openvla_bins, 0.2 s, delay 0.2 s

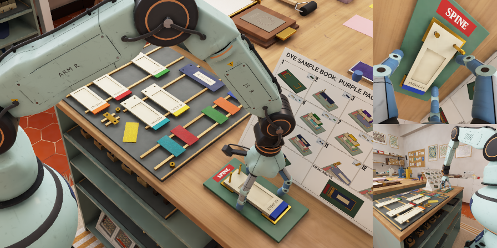R 183 158 1068, -1 70 71, 68 -52 52, 109, tips 0 -77 147, 48 27 147, -48 28 147. Base. Camera 880, 3 -72 -70

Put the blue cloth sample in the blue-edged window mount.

128 112 114 128 128 128 120 128 133 128 122 125 128 135 124 128 128 128 128
